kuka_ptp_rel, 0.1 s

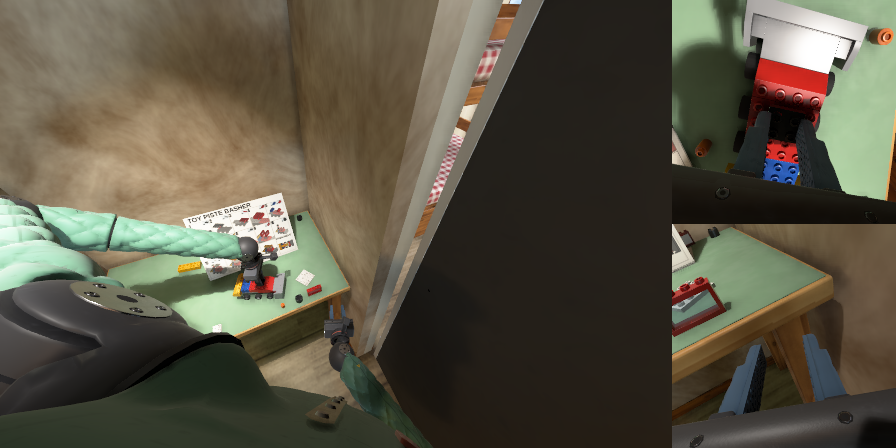R joints 2 12 -64 92 -61 -35 80, 504 210 -8, 82 47 -33, 48 -88 -5, 35. L joints 22 82 -68 115 59 -53 -21, 443 536 82, 0 -2 -100, -88 -47 1, 25. Torso joints 904. Base. Head 25 45. Camera 131 42 915, 64 30 -71, 42 -91 0

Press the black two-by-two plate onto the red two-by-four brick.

L: PTP_REL {A1 0.01, A2 -0.10, A3 0.01, A4 -0.12, A5 0.01, A6 -0.02, A7 -0.05}
L: GRIP(0.0)
